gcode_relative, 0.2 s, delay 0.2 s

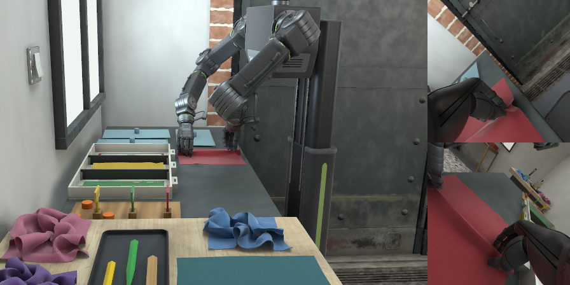R 329 -157 13, 0 0 -100, 18 98 0, 19, tips 12 21 105, 18 56 105, 3 49 106, -10 42 103, -23 42 92. L 154 -126 36, 0 -1 -100, 17 98 -1, 0, tips 11 -34 105, 18 -44 106, 3 -43 106, -11 -38 102, -23 -40 92. Base. Camera 704 1535 501, -26 -93 -25, -96 26 3

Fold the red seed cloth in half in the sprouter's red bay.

T1 G91 G1 X0.0 Y0.0 Z0.0 A0.0 B0.0 C0.0 S11.3
T1 M100 (middle) -0.1 -3.9 0.3
